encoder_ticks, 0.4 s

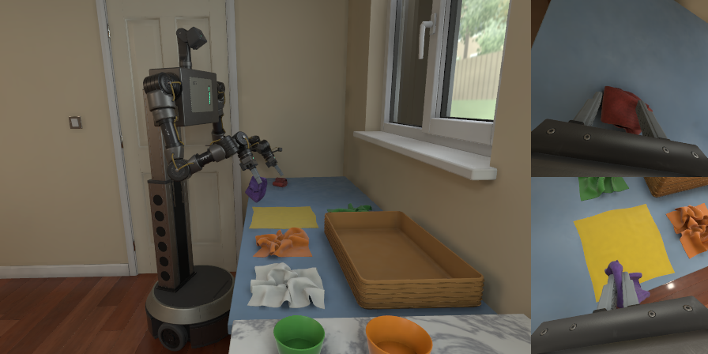R joints 11 6 -21 114 -48 -98 55, 490 -148 951, 51 -8 -86, 19 -96 20, 11. L joints -14 21 17 109 -46 -50 64, 429 406 863, 59 -2 -81, 27 -94 22, 60. Torso joints 896. Base. Camera 999 -1504 1299, -33 92 -22, 94 33 -2
2171,2121,1808,3348,1499,934,2671,11,1887,2289,2241,3283,1525,1476,2779,60,896,0,0,2048

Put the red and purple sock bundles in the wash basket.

2172,2122,1806,3348,1499,933,2675,5,1882,2268,2218,3228,1616,1508,2682,60,896,0,0,2048
